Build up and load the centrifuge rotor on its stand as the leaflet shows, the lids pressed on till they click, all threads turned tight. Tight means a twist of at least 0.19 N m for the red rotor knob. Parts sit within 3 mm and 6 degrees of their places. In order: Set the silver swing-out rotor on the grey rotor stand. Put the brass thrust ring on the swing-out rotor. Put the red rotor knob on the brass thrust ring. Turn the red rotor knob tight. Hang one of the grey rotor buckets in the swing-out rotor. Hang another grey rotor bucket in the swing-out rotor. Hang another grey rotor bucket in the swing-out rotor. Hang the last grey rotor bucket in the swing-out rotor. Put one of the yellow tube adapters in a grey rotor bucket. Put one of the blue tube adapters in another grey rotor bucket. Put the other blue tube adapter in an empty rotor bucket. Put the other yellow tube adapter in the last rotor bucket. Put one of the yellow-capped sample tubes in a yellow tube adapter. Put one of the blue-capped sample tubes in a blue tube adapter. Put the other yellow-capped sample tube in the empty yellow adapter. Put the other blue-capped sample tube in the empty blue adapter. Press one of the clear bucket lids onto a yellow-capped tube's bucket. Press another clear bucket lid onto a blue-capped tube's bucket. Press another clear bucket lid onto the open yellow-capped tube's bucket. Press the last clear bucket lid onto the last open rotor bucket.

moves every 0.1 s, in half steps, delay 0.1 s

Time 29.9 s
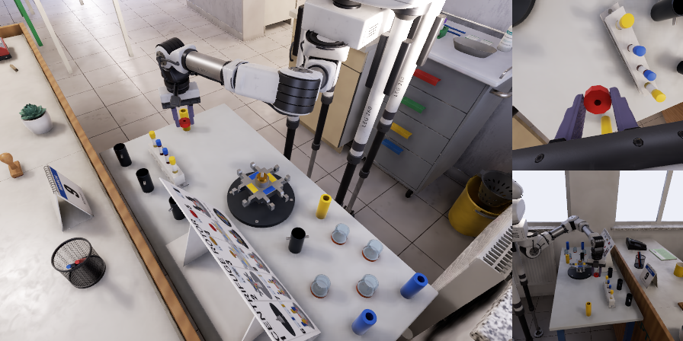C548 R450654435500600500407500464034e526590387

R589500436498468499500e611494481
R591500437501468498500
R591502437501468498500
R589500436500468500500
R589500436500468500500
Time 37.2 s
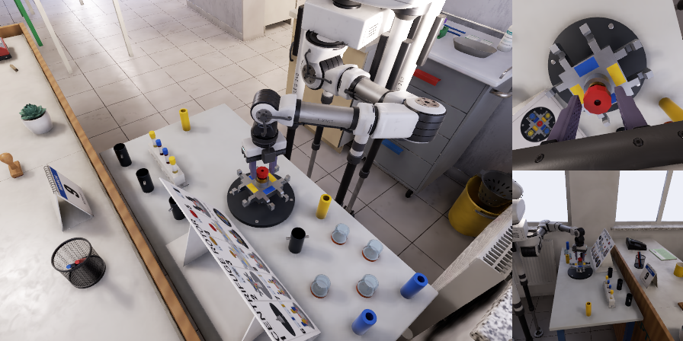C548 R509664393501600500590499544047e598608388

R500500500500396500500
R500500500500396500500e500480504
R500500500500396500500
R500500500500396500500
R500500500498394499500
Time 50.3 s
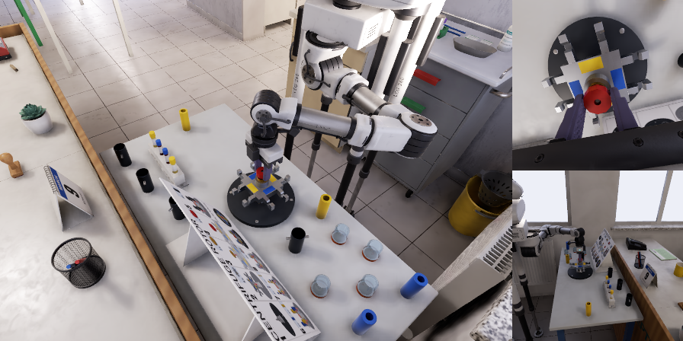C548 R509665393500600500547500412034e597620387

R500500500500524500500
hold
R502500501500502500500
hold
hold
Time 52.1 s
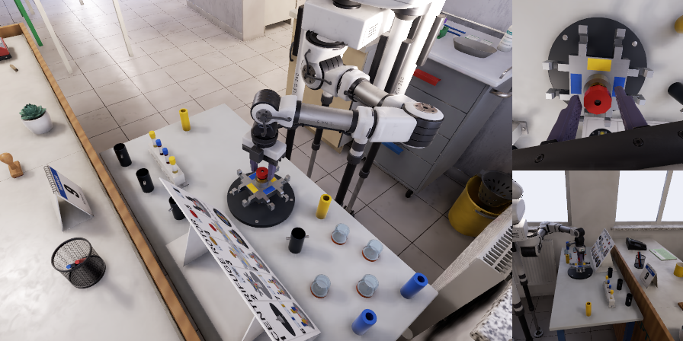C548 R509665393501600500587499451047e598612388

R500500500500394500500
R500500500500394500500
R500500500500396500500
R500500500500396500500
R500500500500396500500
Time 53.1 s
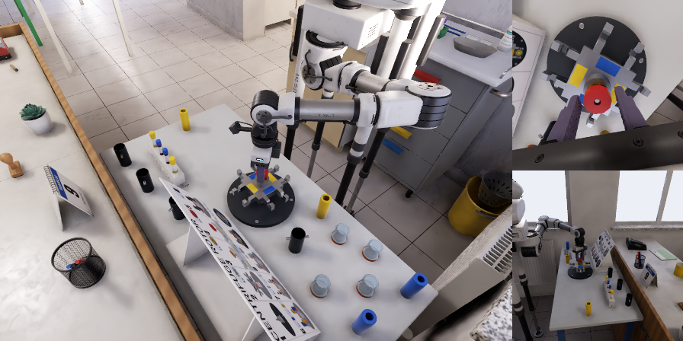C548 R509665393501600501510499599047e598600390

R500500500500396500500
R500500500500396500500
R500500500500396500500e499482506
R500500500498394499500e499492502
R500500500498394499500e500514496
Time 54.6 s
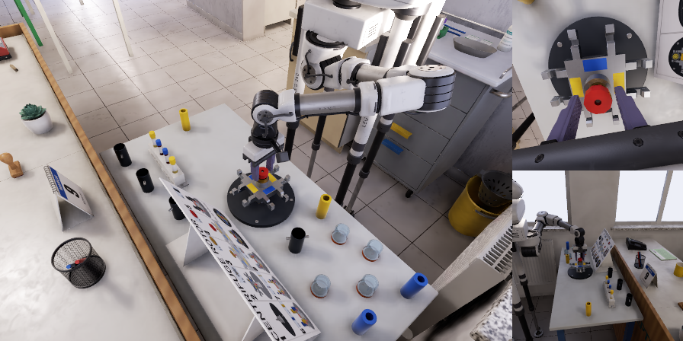C548 R509665393500600501428501431047e598591393

R500500500500500500481
hold
hold
hold
hold
hold
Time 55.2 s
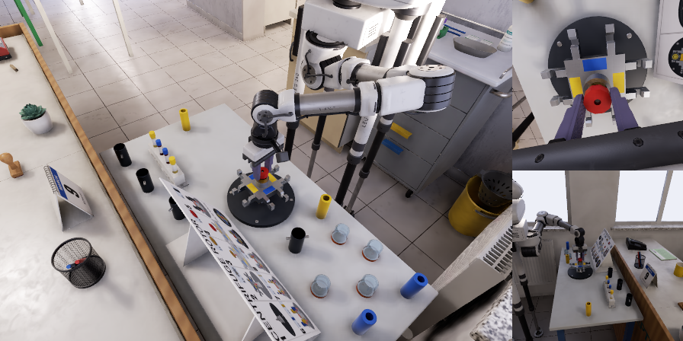C548 R509665393500600501428501431034e598591393

R500500500500524500492
R500500500500566500500
R500500500500596500500
R500500500500604500500
R500500500500606500500e501538489
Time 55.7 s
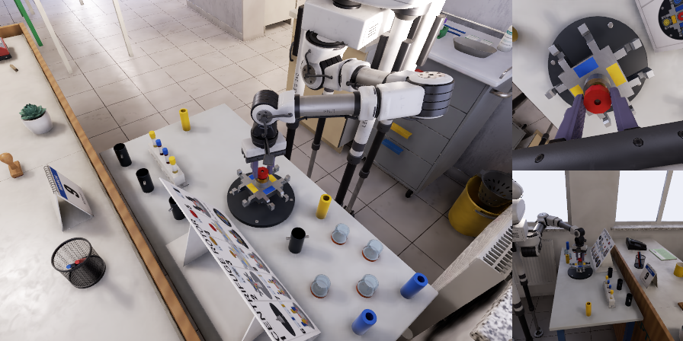C548 R509665393501600501403501477034e598594392

R500500500500606500500
R500500500502604501500
R500500500502604501500
R500500500500606500500
R500500500500606500500
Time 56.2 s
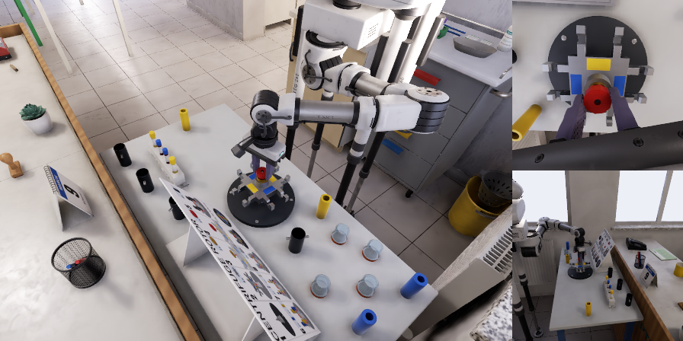C548 R509665393501600500427500569034e598603389

R500500500502604501500
R500500500502604501500
R500500500502606501500
R500500500502606501500
R500500500502606501500
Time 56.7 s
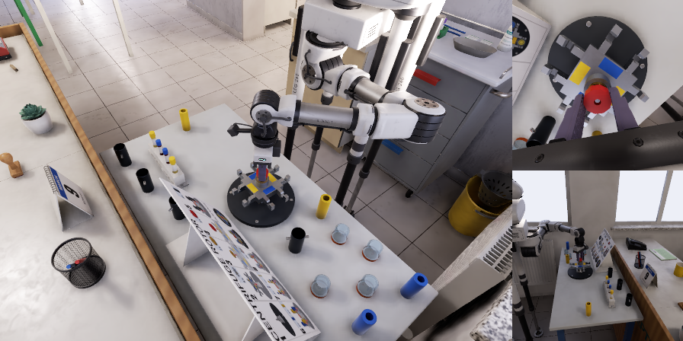C548 R509665393501600500508500600034e598609388

R500500500501604498500e496528494
R500500500501604498500
R499500502502606501500
R499500502503606499500
R500500500501606498500
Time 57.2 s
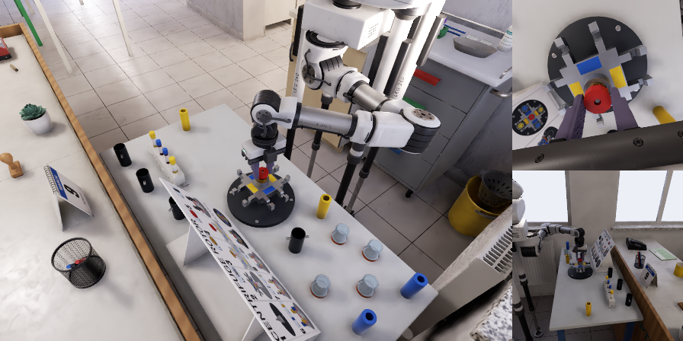C548 R509665393500600500592500539034e598616387

R500500500500604500500
R500500500500604500500e505482503
R500500500500606500500
R500500500500606500500
R500500500500606500500
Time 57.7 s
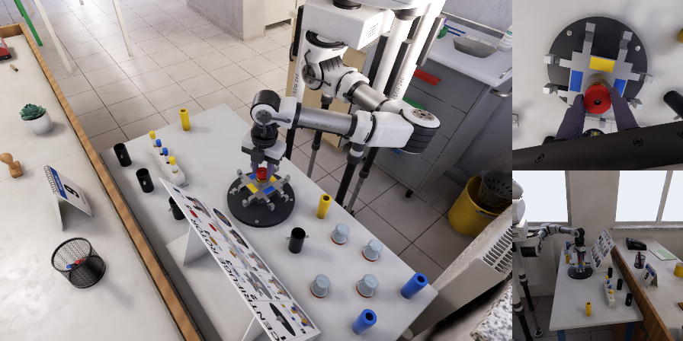C548 R509665393501600500583499444034e598617387

R500500500500604500500
R500500500500586500500
R500500500500552500500
R500500500500524500500
hold
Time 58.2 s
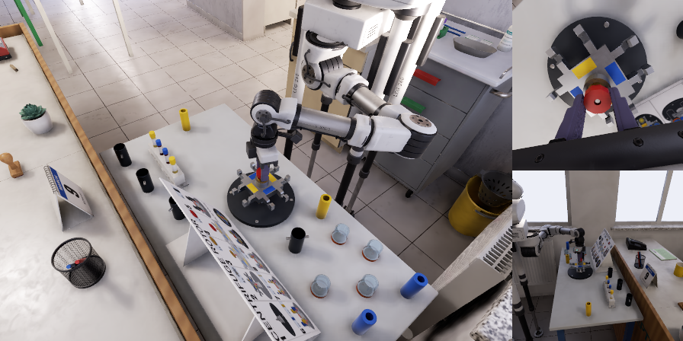C548 R509665393500600500525500403034e597620387

R502500501500502500500
hold
hold
R500500500501500498513
hold
hold
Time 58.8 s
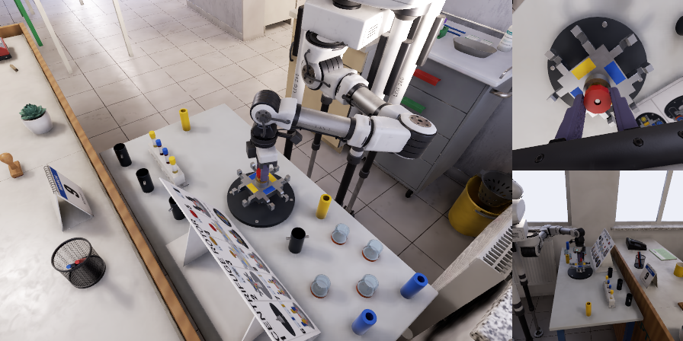C548 R509665393501600500522500403034e597620386

hold
hold
hold
R500500500500476500500
R500500500500434500500
R502500501500406500500
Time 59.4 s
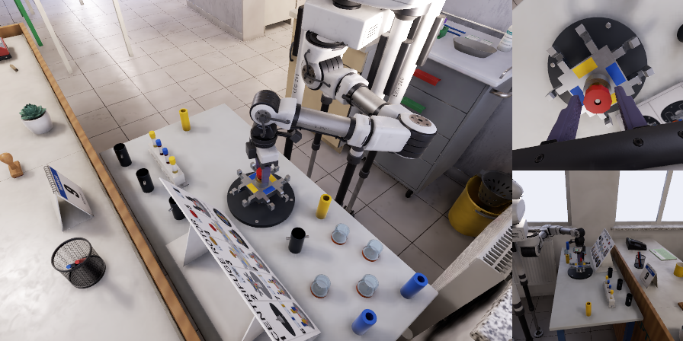C548 R509665393501600500536500407047e597620386

R500500500499396502500
R500500500500394500500
R500500500500394500500
R500500500500396500500
R500500500500396500500
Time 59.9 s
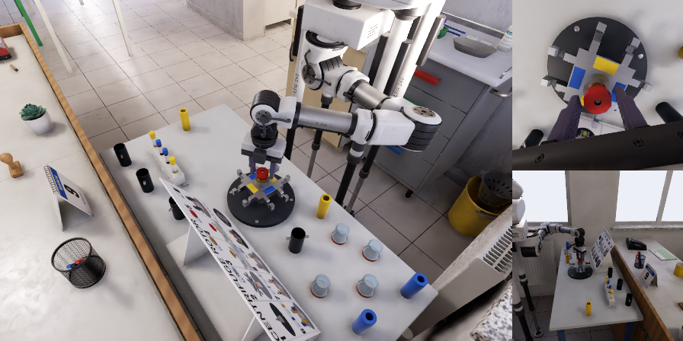C548 R509665393501600500598499478047e598615387

R500500500500394500500
R500500500500394500500
R500500500500396500500e503482504
R500500500498396499500
R500500500500394500500
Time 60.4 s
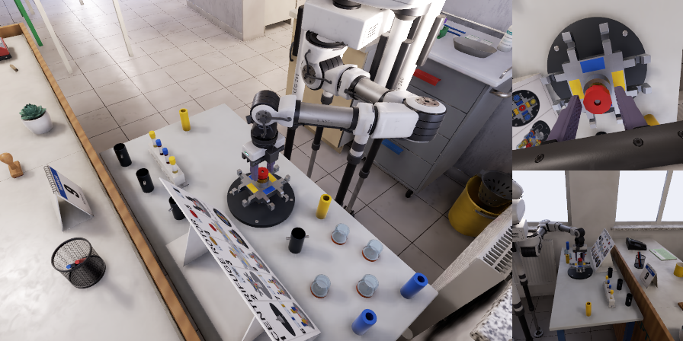C548 R509665393501600500572499569047e598609388

R500498500500394500500
R500500500500394500500
R500500500500396500500
R500500500500396500500
R500500500498394499500e502476505
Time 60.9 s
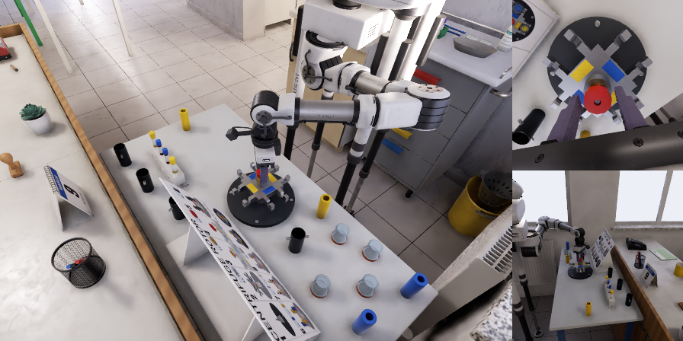C548 R509665393501600501481499598047e598601390

R500500500498394499500
R500500500500396500500
R500500500500396500500
R500500500500396500500e497484505
R500500500500394500500e503506499
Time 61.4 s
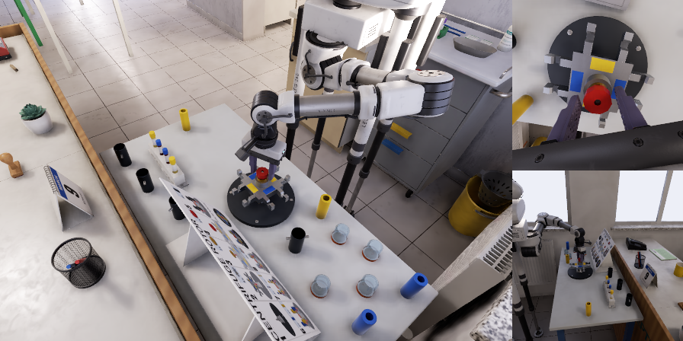C548 R509665393501600501407501538047e598593392

R500500500500394500500
R500500500498414499500
R500500500498448499500e498488504
R500500500500476500500
hold
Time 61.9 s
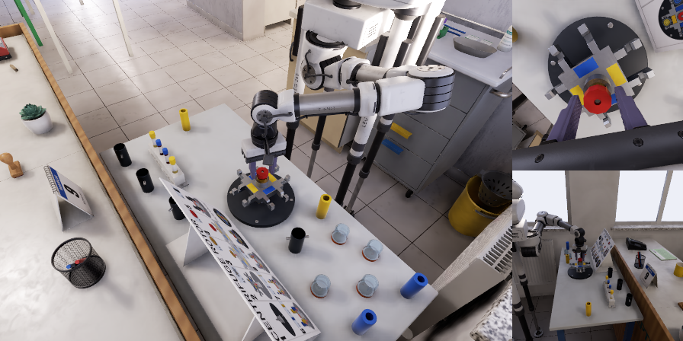C548 R509665393500600500406501466047e597591393

hold
R500500500500500500481
R500500500
hold
hold
hold
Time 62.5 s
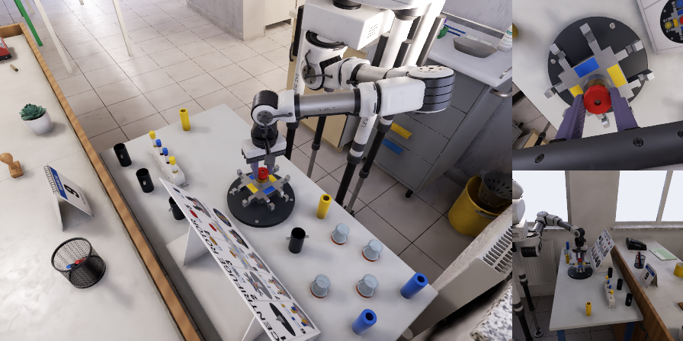C548 R509665393500600500407501464033e597591393

hold
R500500500500508500494
R500500500500544500500
R500500500500584500500
R500500500500602500500
R500500500500604500500
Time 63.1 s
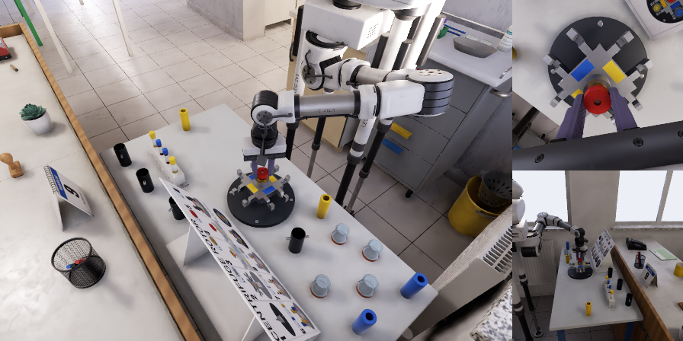C548 R509665393501600500400501496033e598594392

R500500500502604501500
R500500500502606501500
R500500500500606500500
R500500500500606500500
R500500500502604501500e499534493
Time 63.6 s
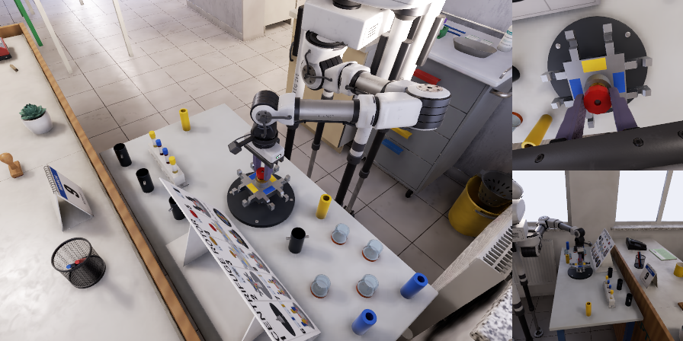C548 R509665393501600500442500581033e598602390

R500500500502604501500
R500500500502606501500
R500500500502606501500
R500500500502604501500
R500500500502604501500
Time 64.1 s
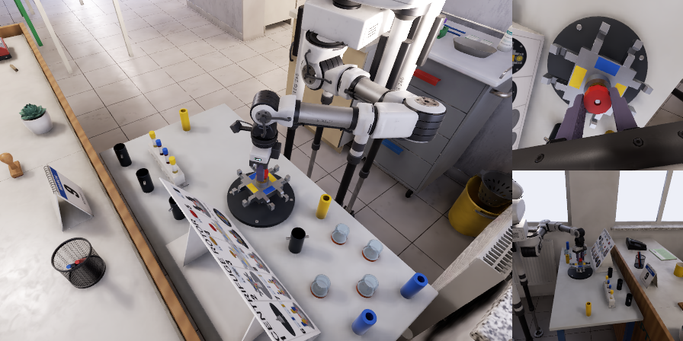C548 R509665393501600500537500593033e598609388

R500500500503606499500
R500500500501606498500
R500500500500606500500
R500500500502602501500
R500500500501588498500
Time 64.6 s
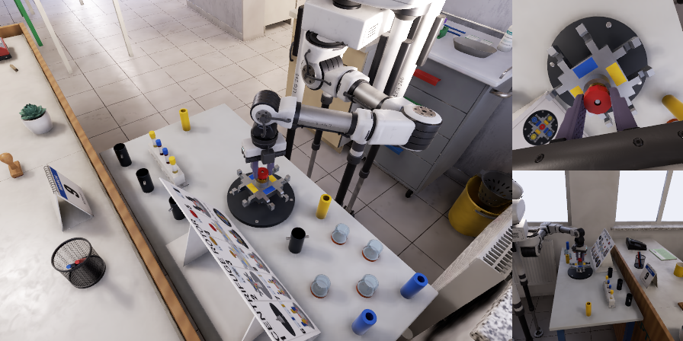C548 R509665393500600500598500520033e598615387

R500498500501572498500
R500498500500556500500
R500498500500542500500
R500498500500524500500e496512498
hold
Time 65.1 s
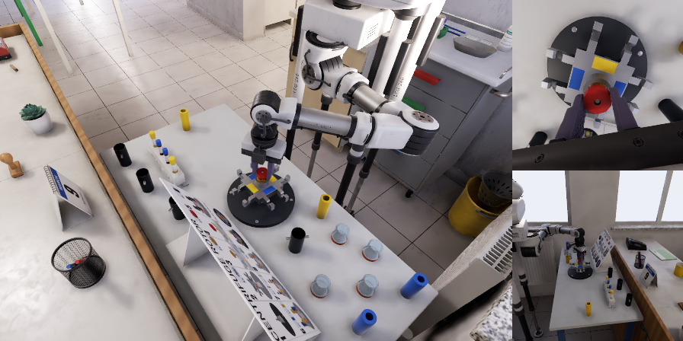C548 R509665393500600500593500464033e598618387

R502500501500506500500
hold
hold
R502500501500504500514
hold
hold
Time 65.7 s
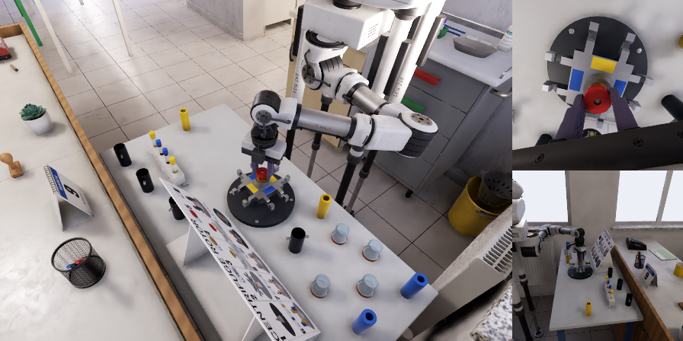C548 R509665393500600500591500458034e598619387

hold
R500496500
R498476499500498500500
R499458497500492500500e501456503
R505454489501478498500e508450506
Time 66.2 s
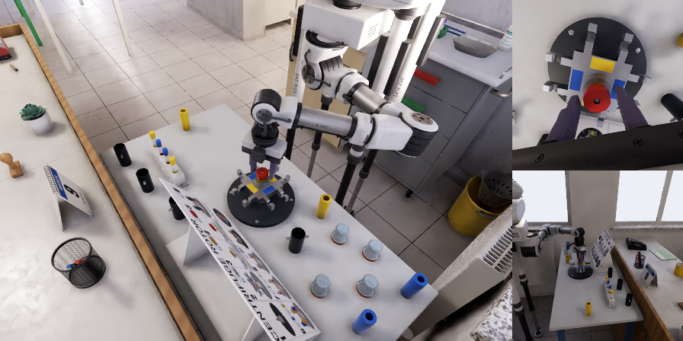C548 R509663393500600500590500457048e598618387

R514462478500468500504
R518476464500464500500
R522486457500462500506
R523496456500462500500
R524504454500462500500
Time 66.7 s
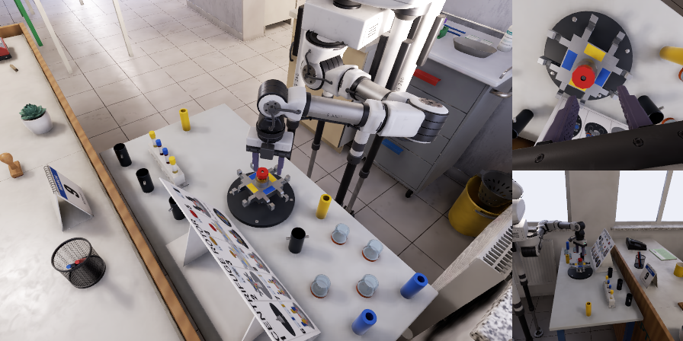C548 R513654386501600500599499484054e601610390

R524510454500462500500
R525512456498462499504
R522514457498462499500
R522516457500462500500
R524520458500462500500
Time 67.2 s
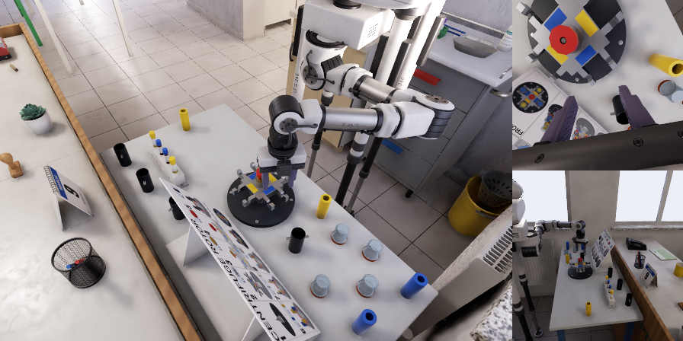C548 R519656375501600500599499517058e606610393

R522520457498462499500
R522520457500462500500
R522518457499462502503
R522520457497462501500
R521522459498464499500
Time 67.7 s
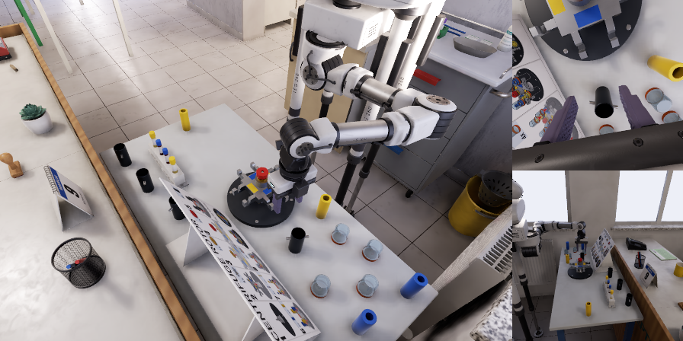C548 R525662363501600501586499551058e609612394

R521522459500464500500
R520520461500464500500
R516516468500470500500
R512512477500478500500
R506506488
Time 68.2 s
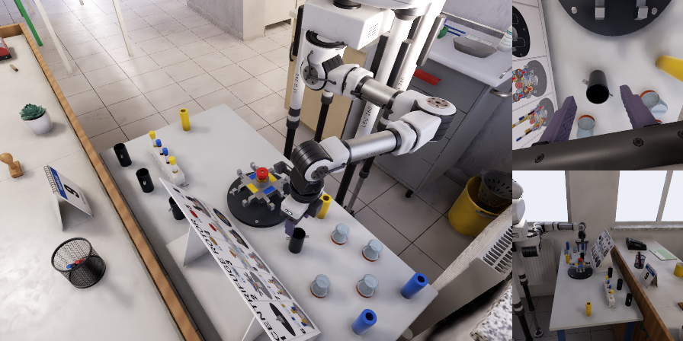C548 R531667352501600500564499577061e610614395

hold
R500500500
hold
R500500500500498500500
R500502500500492500500
R502506501500486500500
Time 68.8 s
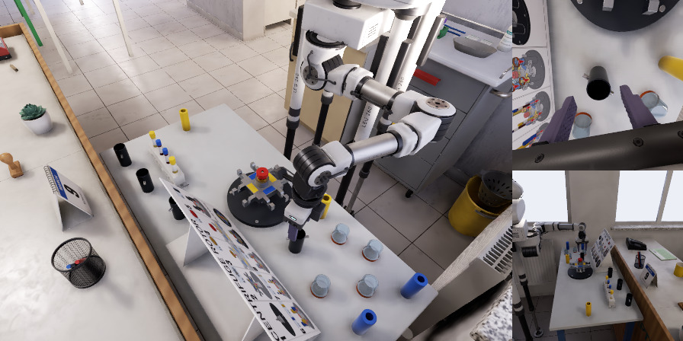C548 R532669350501600500557499582061e610614395

R502512501500480500500
R502518501499474502500
R502526501500478500500
R502532501500488500500
R500530500500494500500
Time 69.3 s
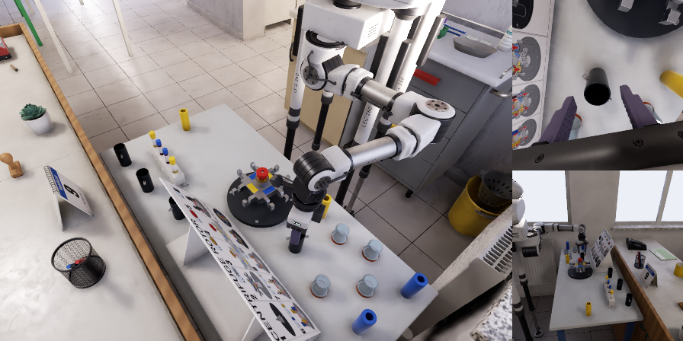C548 R532673350501600500541500591061e610615395

R500522500
R500510500
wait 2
R500500500500500500460
R500500500500500500460
R500500500500500500460
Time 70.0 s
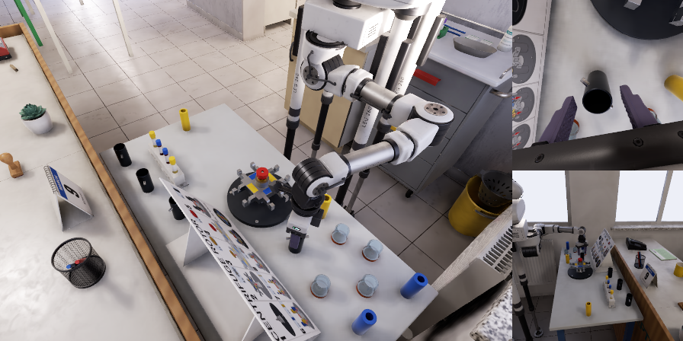C548 R532677350500600500539500592061e610618395

hold
R500500500500500500460
R500500500500500500463
hold
hold
R500488500498498499500
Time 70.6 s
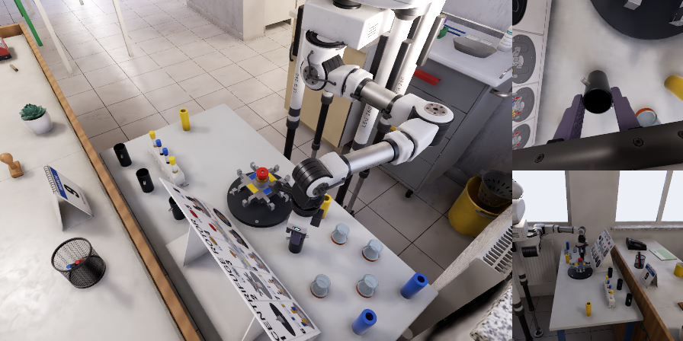C548 R532677350500600500539500592037e610618395

R500466500498494499500
R499440502500486500500
R497416505502478501500
R494406517500474500500
R487408529500472500500
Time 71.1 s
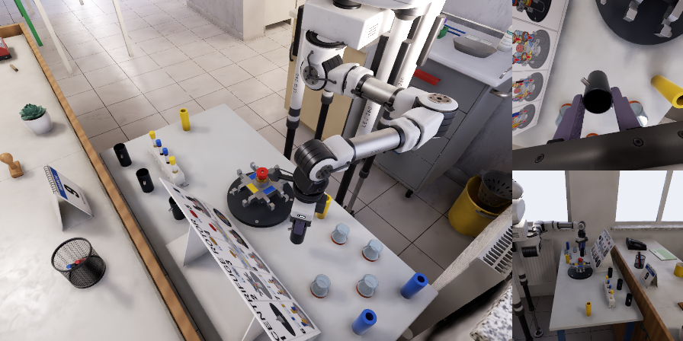C548 R532662351500600500527500596037e610611395

R478428547500470500500
R469460569500470500500
R463488585500472500500e497488501
R462504588502472501500e496494498
R465512577502476501500
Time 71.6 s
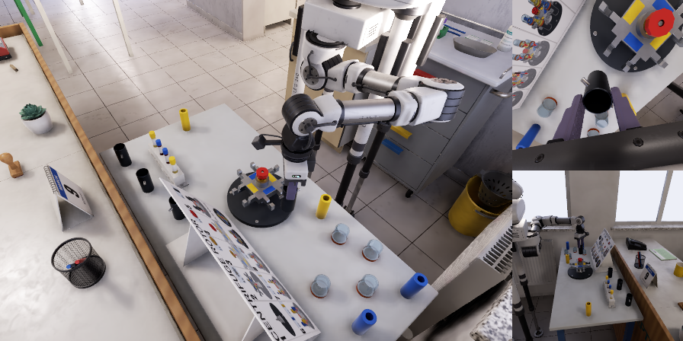C548 R524650368501600499500501600037e609601397

R474514559500482500500
R484510537502488501500
R493504514
hold
hold
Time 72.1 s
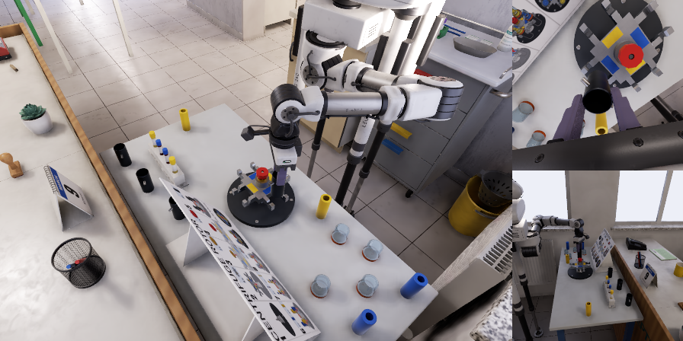C548 R519652379500600500488500599037e607599396

R501516498
R501532498500498500500
R500534500
R500532500
R500544500
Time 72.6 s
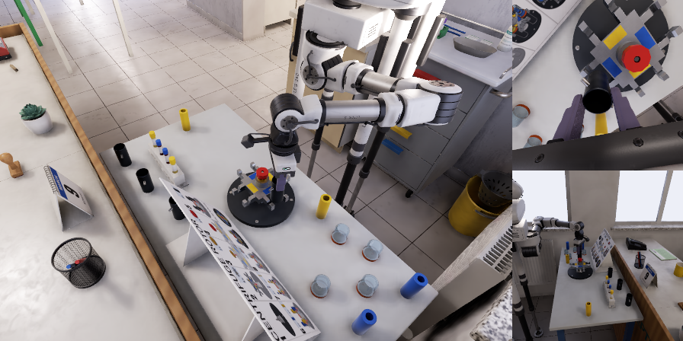C548 R519658379500600500487500599037e608602396

R500558500
R500554500
R500544500
R500532500
R500522500
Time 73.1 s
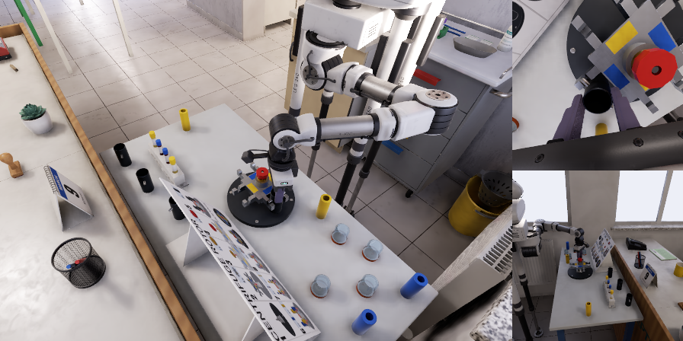C548 R519672379500600500487500599037e608608394

R500510500
hold
hold
R500482500
R500462500
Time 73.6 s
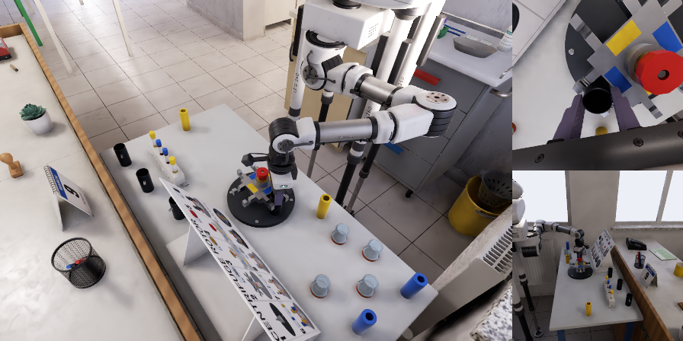C548 R519674379500600500487500599037e608609394

R500448500
R500442500
R500440500
R500440500
R500448500
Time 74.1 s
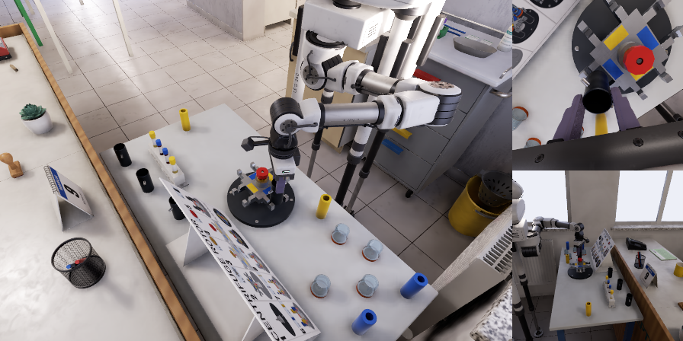C548 R519659379500600500487500599037e608603395

R500460500
R500478500
hold
hold
hold
R501518498
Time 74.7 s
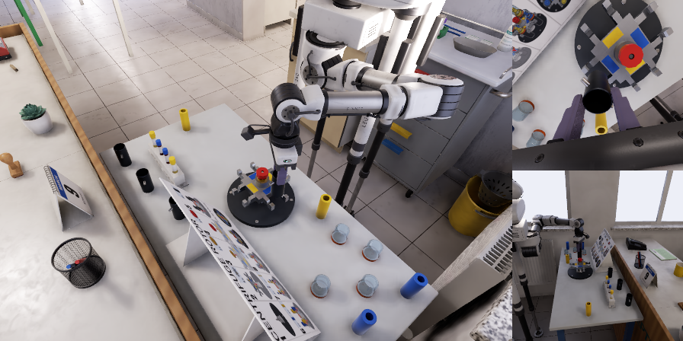C548 R519651379500600500487500599037e607598396

R501536498
R500536500
R500532500
R499544502
R500558500
